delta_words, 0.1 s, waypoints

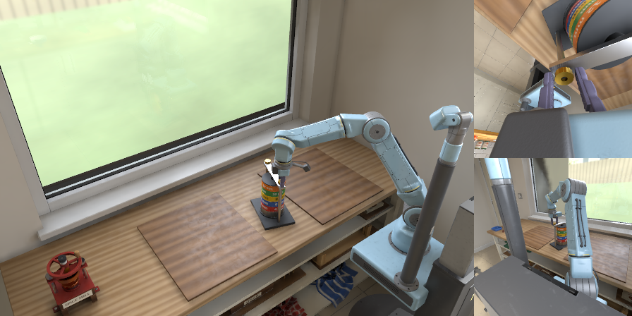R 171 1004 1298, 0 100 0, -8 0 100, 32. Base. Camera 1241, 0 56 83, 100 1 0

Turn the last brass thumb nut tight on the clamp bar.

R right 6 away 3 ccw 27 B500500500
